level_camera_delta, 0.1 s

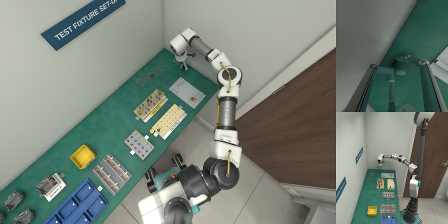R 119 914 722, 22 94 27, -60 35 -72, 41, tips 0 37 173, 19 11 199, -19 11 200. Base. Camera 935, 0 93 36, 100 0 0

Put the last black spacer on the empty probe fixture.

R500500500500500500497t500500500i497499501m503498501 B500500500
